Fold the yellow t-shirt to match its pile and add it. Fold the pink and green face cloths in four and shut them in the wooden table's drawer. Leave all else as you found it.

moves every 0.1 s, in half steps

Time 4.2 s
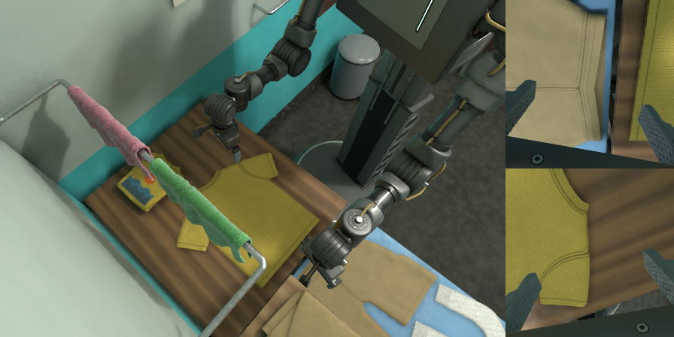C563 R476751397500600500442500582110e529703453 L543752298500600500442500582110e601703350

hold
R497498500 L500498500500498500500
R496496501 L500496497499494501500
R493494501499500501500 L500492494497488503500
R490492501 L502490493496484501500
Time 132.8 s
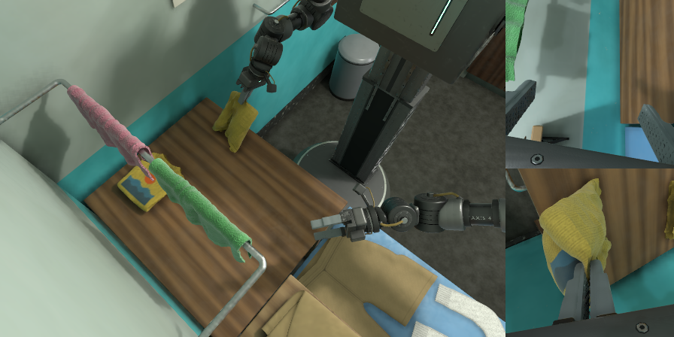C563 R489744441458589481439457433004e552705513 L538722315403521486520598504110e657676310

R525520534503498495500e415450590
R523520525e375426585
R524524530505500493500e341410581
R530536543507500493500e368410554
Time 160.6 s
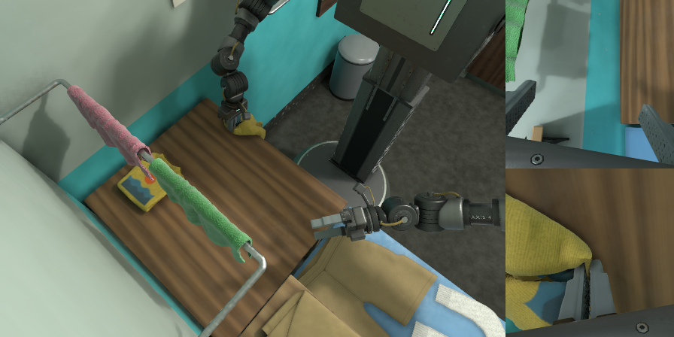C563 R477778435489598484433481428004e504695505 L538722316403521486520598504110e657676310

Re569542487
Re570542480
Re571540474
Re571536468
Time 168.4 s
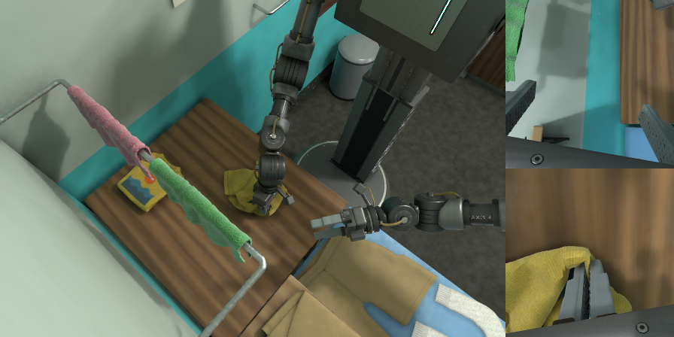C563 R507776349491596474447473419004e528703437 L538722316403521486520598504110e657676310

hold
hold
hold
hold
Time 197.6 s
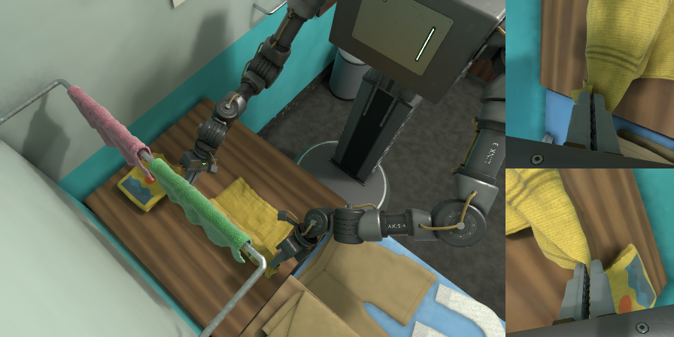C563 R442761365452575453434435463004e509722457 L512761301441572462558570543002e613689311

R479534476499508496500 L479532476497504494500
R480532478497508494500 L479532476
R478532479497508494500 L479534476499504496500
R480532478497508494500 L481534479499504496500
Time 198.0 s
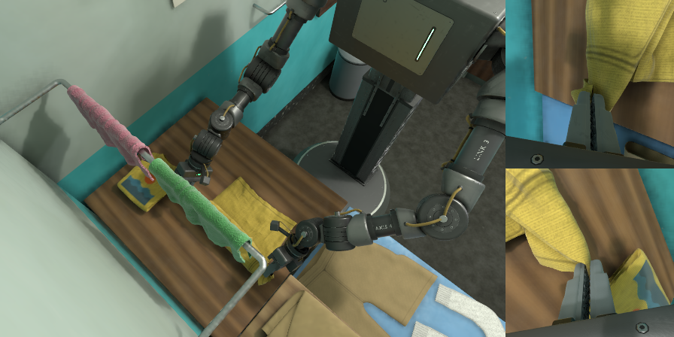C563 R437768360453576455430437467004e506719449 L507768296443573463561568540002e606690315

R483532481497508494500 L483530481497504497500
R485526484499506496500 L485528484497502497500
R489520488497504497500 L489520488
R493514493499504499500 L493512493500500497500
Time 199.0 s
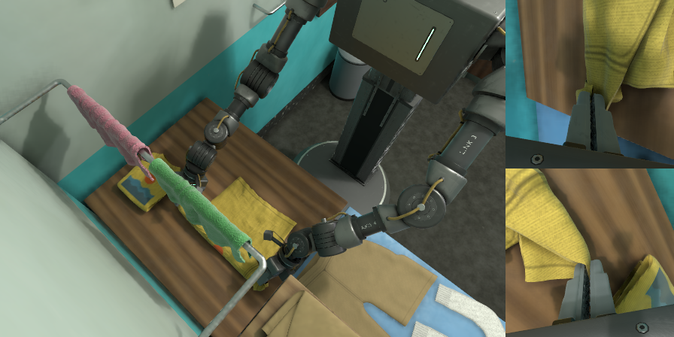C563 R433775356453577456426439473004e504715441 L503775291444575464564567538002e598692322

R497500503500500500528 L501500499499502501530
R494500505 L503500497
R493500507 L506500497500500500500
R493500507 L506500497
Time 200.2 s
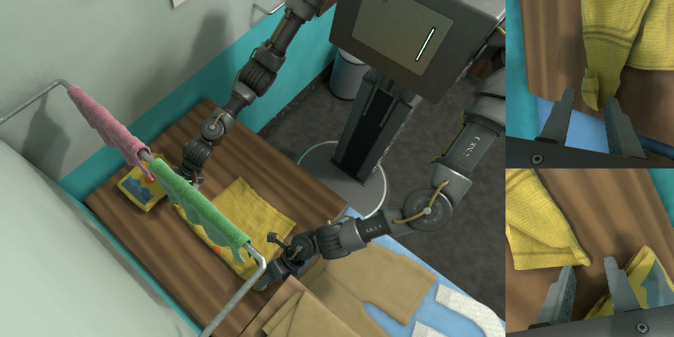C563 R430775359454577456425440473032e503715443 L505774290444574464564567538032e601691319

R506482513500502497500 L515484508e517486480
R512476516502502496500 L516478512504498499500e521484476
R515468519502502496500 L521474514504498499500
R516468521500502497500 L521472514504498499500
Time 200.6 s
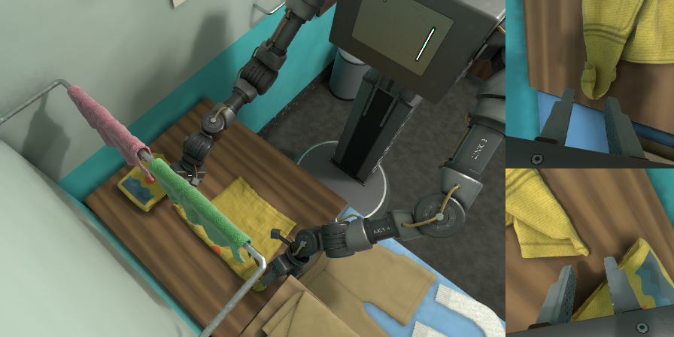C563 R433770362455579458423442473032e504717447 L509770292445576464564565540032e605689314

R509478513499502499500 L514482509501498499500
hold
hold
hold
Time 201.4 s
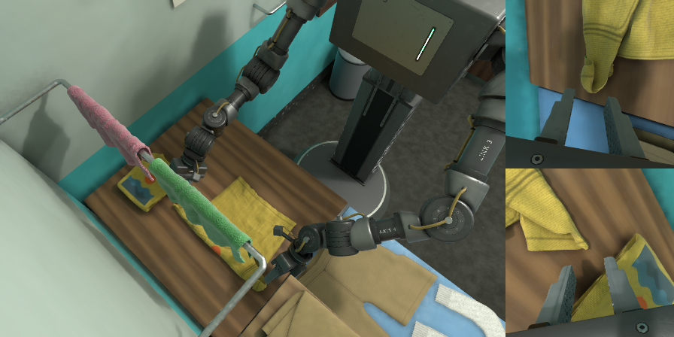C563 R434767364455579458423442474032e505719449 L511767293446576464564565541032e607688312

R501500499
hold
L501498501
hold
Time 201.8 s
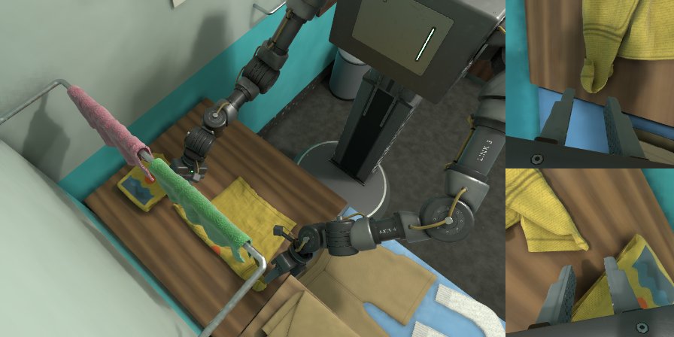C563 R434767364455579458423442474032e506719449 L511767293446576464564565541032e608688312

R500496500 L500496500
R500484500e504484496 L500484500e500484500
R500468500e504466496 L500468500e500466500
R501454501e501456499 L500454500e500454500
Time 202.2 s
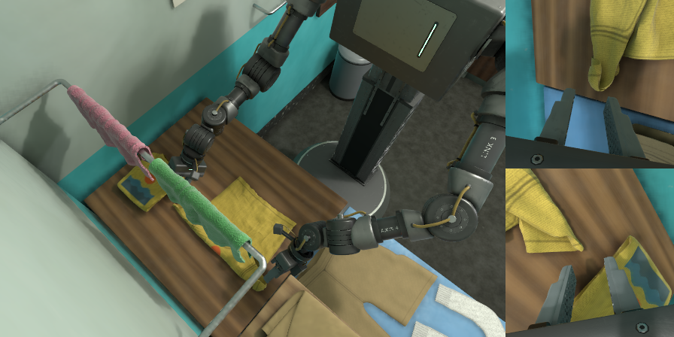C563 R434762364455579458423442474032e506715448 L511762293446576464564565541032e608684312

R501446501e500456500 L501446501e502452496
R500448500e499456499 L501448501e503454497
R500454500e499456499 L501454499e501456499
R500458500e500456500 L500458500e500458500
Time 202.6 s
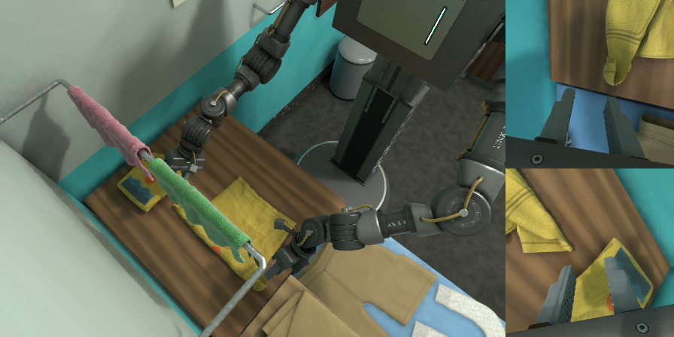C563 R434752364455579458423442474032e506706448 L511752293446576464564565541032e608674312

R500456500e500456500 L500456500e500456500
R500460500e499456499 L500460500e499458501
R501472501e500460497 L500472500e497466505
hold
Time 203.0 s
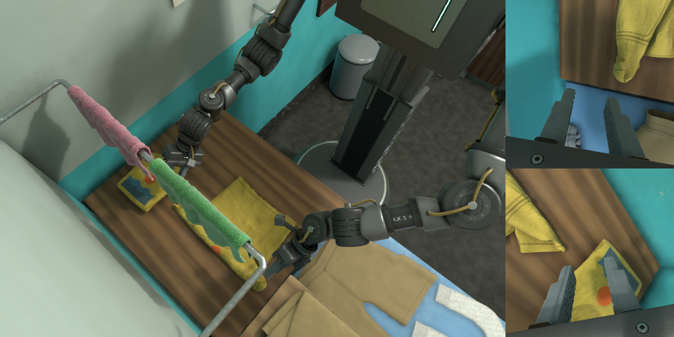C563 R434744364455579458423442474032e506697448 L511744293446576464564565541032e608666312

R500498500
hold
hold
hold
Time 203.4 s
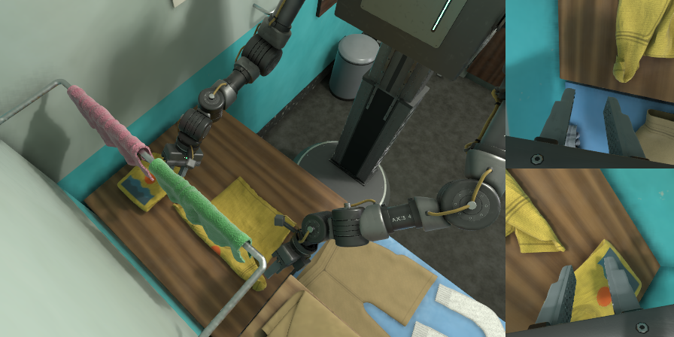C563 R434745364455579458423442474032e506696448 L511745293446576464564565541032e608665312

R517502507502508493500 L509500516508488500500
R532504514501516486500 L515504529518476500500
R542508516501518483500 L518506535520470498500
R540508515502518485500 L516508536520470498500
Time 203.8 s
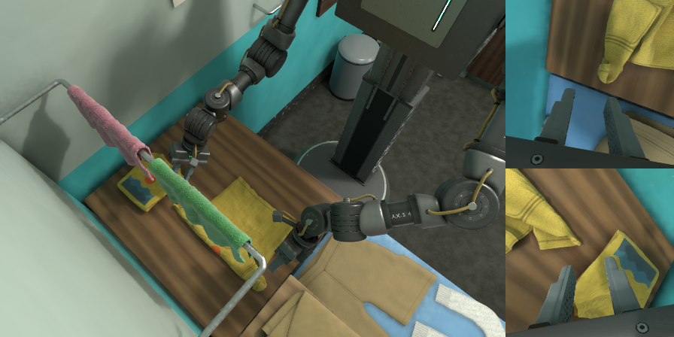C563 R441746366459583463415450482032e510698448 L514746299452581465556558559032e608668314

R537508515502518485500 L516510536520472498500
R537510515501520483500 L515510535520472498500
R537512515501520483500 L515510535521470500500
R536510513501518486500 L515512535521470500500
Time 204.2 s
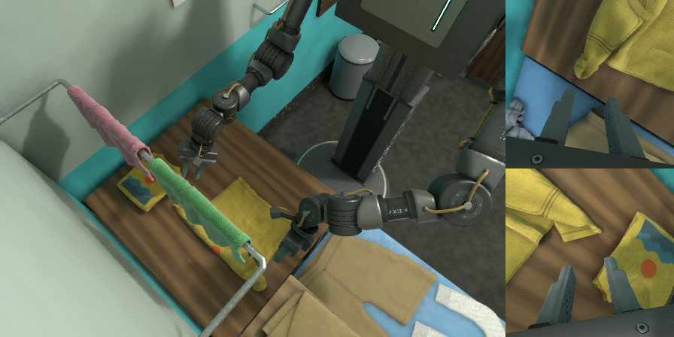C563 R448748369464588469408461495032e516701448 L517748306460586468541548578032e608673318

R537512515502518485500 L515512532520472498500
R535512515501518483500 L515512532520472498500
R533514513501518483500 L512512532520472498500
R535514512502520485500 L512514532520470498500
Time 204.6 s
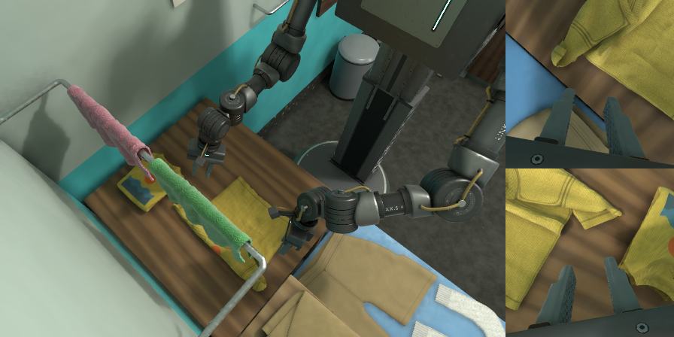C563 R456751372471592474404472507032e521702447 L520751313467591474524535591032e608678322

R532514512502520485500 L513514529520470498500e493514519
R533514510499518484500 L511514530520472498500
R533514510499518484500 L511514530520472498500
R531514510502518485500 L513516529520472498500
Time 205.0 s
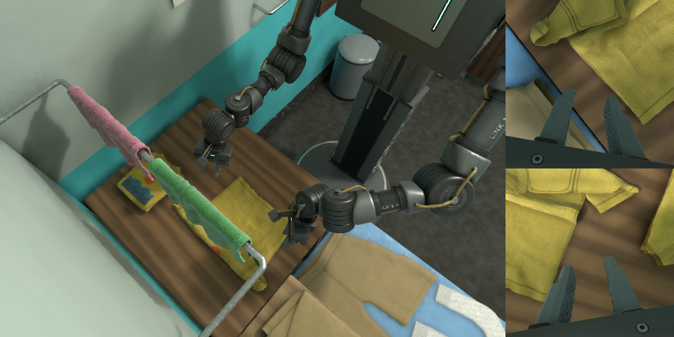C563 R463754374478595477404483521032e525703446 L523754319473595481504520598032e606681327

R529514509504518486500 L510514526517472498500
R528516510503518489500 L510516523513472496500
R529518511505518490500 L509516525509472495500
R528518510505516490500 L510518526509472495500
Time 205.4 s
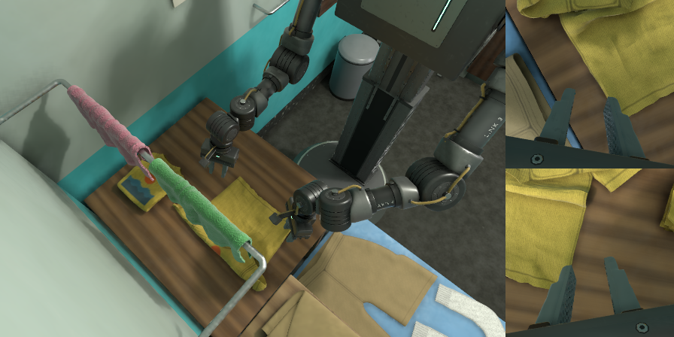C563 R469757376484597483406490533032e528704446 L525757325479597485484512598032e605684332

R528518510505516490500 L509518525512472495500
R528520510506518489500 L510520523512472495500
R526522508506518489500 L509522522510472493500
R525522507505516490500 L509522522510472493500
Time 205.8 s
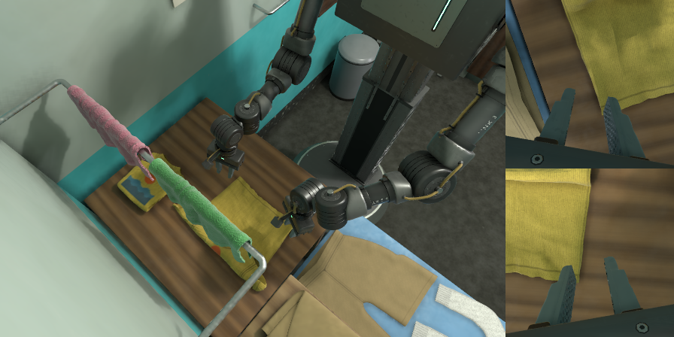C563 R475762378489599488411496544032e529704445 L527762329486598490464505593032e602687338

R526524508505516490500 L509524522510472493500
R525524510505518490500 L509524522510474496500
R525526510505518490500 L507524523510474496500
R525526507505518490500 L506526522512472495500
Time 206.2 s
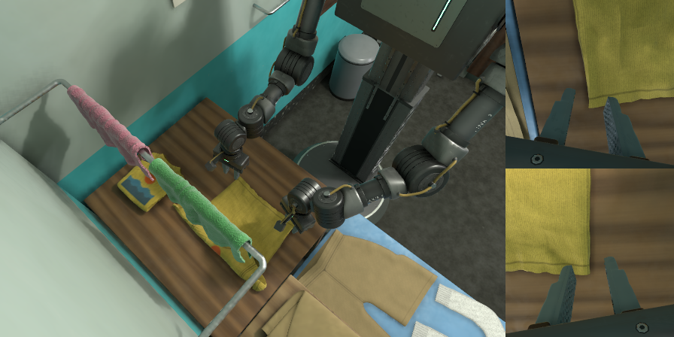C563 R480767380495600492417500556032e532704444 L529767334491599495446499584032e600689342

R524526506505516490500 L506528519510472493500
R521526505505516490500 L506528519510472493500
R522528507506518489500 L506528519509472495500
R521526505506516492500 L505526517510474496500
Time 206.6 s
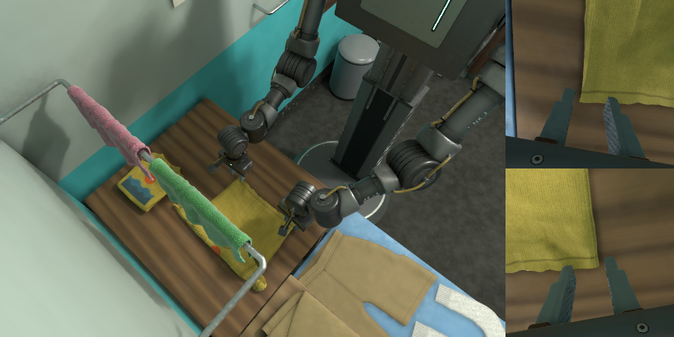C563 R485773381502600497425504566032e533703441 L530773338496600502430496571032e598689347

R513514502503510495500 L504514510506484497500
R504504502
L500500500
hold
hold
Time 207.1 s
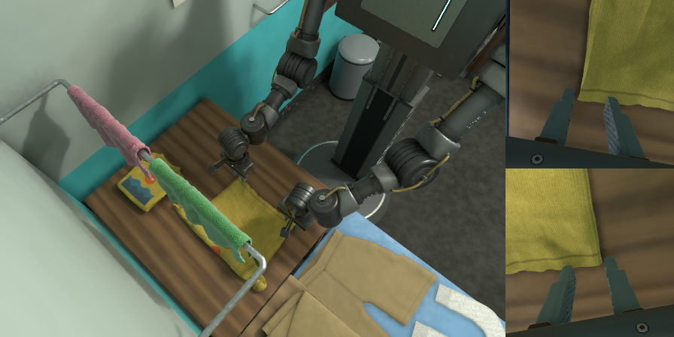C563 R486775382504600497427505568032e533703440 L530775339497600503426496568032e597689348

hold
R499500501 L499500499
hold
L497498500
hold
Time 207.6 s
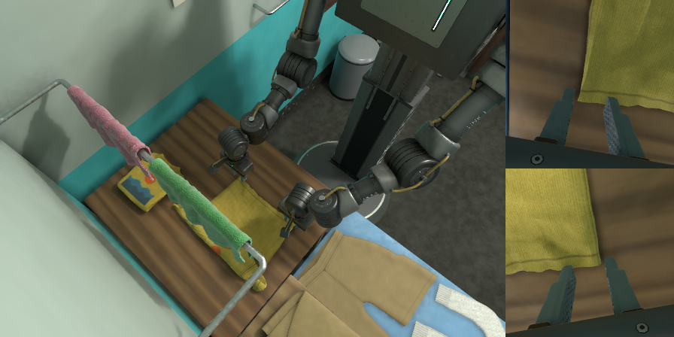C563 R486775382504600497427505568032e533703440 L530775339497600503427496568032e596689348

R500500500
hold
R499504499 L500504500
R499512499 L500512500
R500516497 L500516500
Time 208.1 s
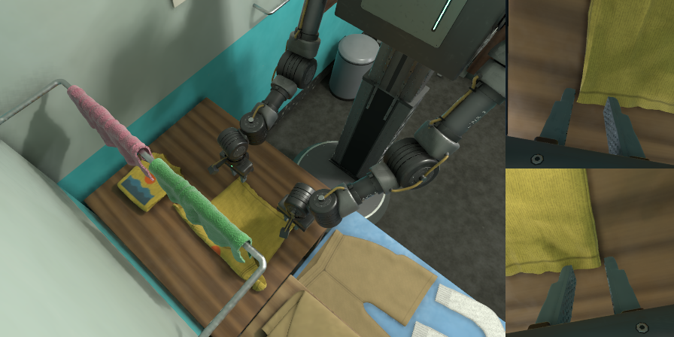C563 R486776382504600497427505568032e533703439 L530776339497600503426496568032e596688348

R500518497 L501518499
R497516497499500501500 L500518500
R499516499 L500520500
R500512497 L500514500
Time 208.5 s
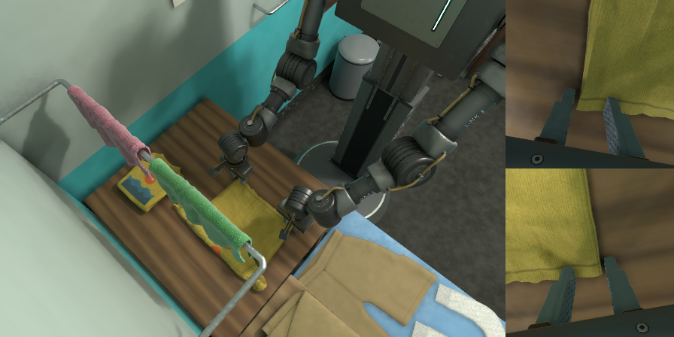C563 R485779381503600497427505568032e533702438 L530780339497600503427496568032e594688348

R501508499 L501506499
hold
hold
hold
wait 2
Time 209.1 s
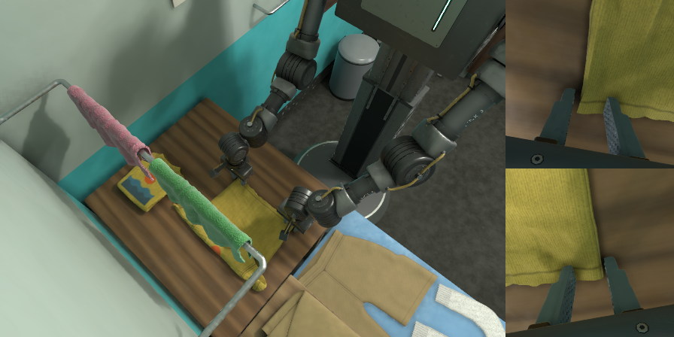C563 R485780381503600497427505568032e533702438 L530780338497600503427496568032e594687348

R500502500 L500502500
R500504500 L500504500
R500504500 L500506500
R500506500 L500506500
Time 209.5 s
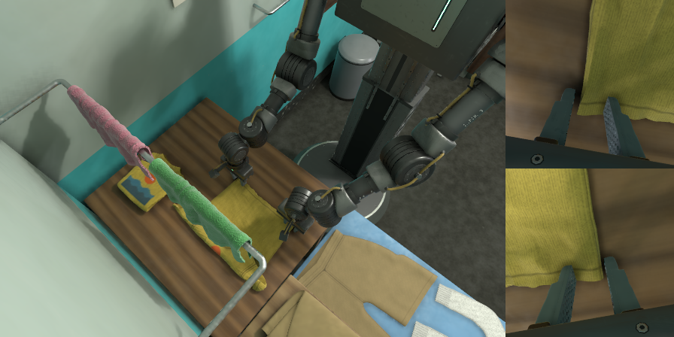C563 R485781381503600497427505568032e533702437 L530781338497600503426496568032e593687349

R500506500 L501506501
R500506500 L499504501
R500506500 L499506501
hold
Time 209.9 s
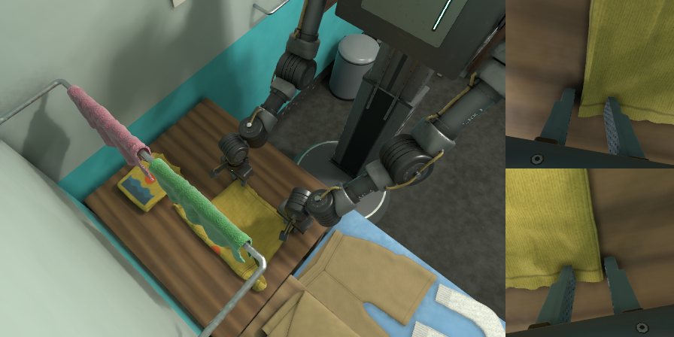C563 R485782381503600496427505568032e532702437 L530782339497600503427496568032e592687349

L500506500
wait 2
R500506500501500501491 L501506501500500500491
hold
L500504500
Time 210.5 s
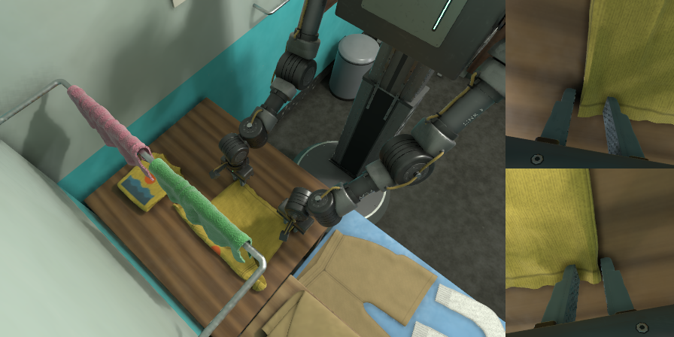C563 R485782381503600497426504568023e532702437 L530782339496600503427495568025e593687349

hold
hold
hold
R500506503500500500490 L501506499499500499490
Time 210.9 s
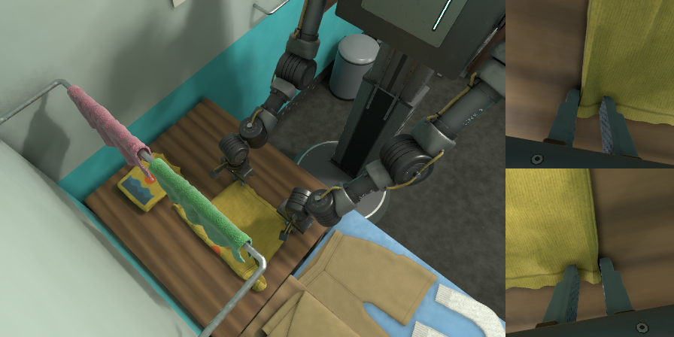C563 R485782381503600496426504568023e532702437 L529782339496600503427495568018e593687349

hold
hold
R499508501
R499508501503500500497
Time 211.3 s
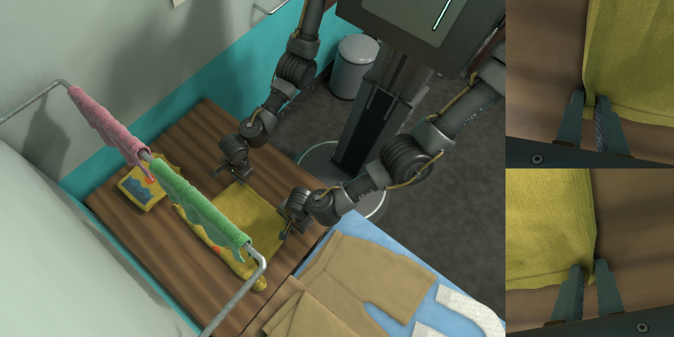C563 R485782380503600496426505568012e532702437 L529782339496600503427495568014e592687349

hold
L504506499501500499500
hold
L501506499
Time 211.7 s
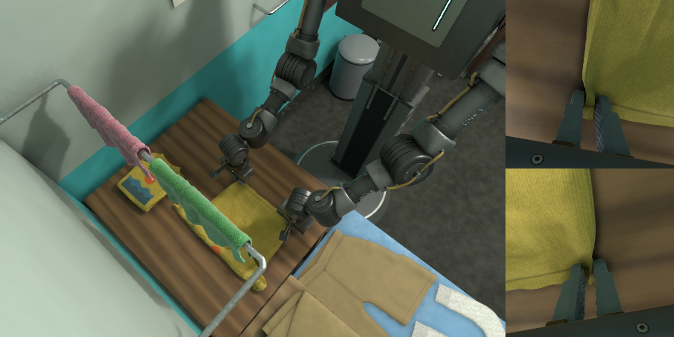C563 R485782380503600497426504567012e532701437 L530782339496600504427495568014e593687349

hold
hold
R500506503500502500494 L501506499499500499493
R500506503500502500494 L501504499499500499493
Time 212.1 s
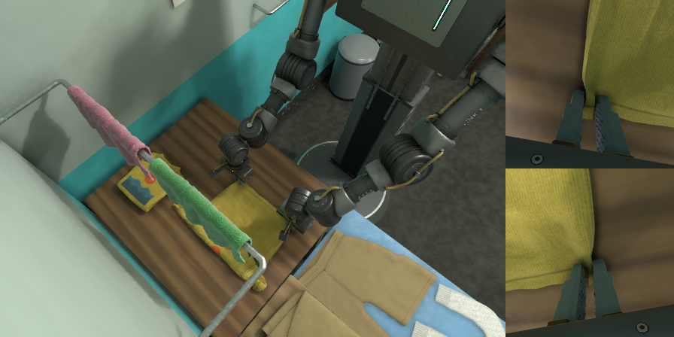C563 R486782380503600496427505568004e532702437 L529782339496600503427495568010e592687349

R500508503501500501495 L501506499500500500493
hold
hold
hold
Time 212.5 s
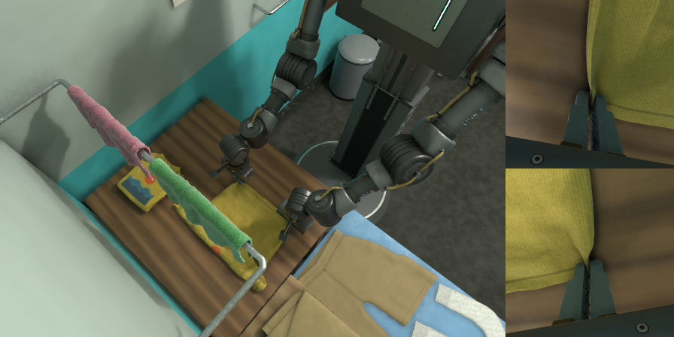C563 R486782380502600497427504568004e532702437 L529782339496600504427494568006e592687349

R500506503501500499490
hold
R499508501
hold
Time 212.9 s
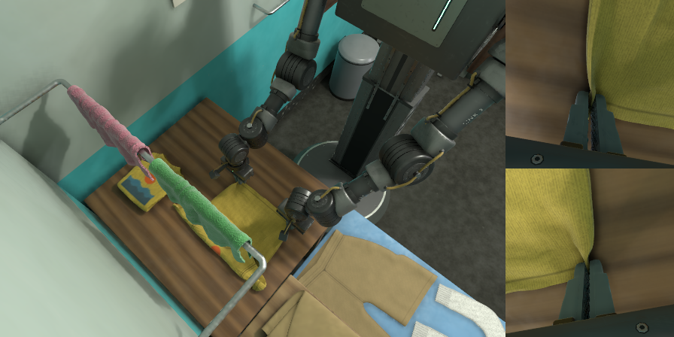C563 R486782380503600497427504568003e532702437 L529782339496600504427495568006e593687349

hold
hold
hold
hold
R500506503
hold
hold
R500508503
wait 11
R500506503
hold
R499508501
hold
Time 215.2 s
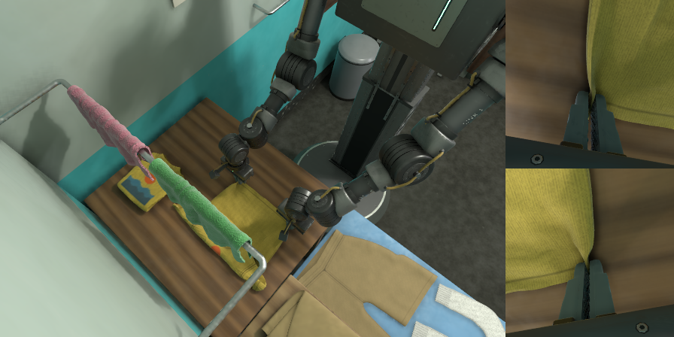C563 R486782380503600497427504568003e532701437 L529782339496600504427495568006e593687349

hold
hold
hold
hold
hold
R500506503
hold
hold
R500508503
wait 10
R502498509498500504500 L507496505496500501500
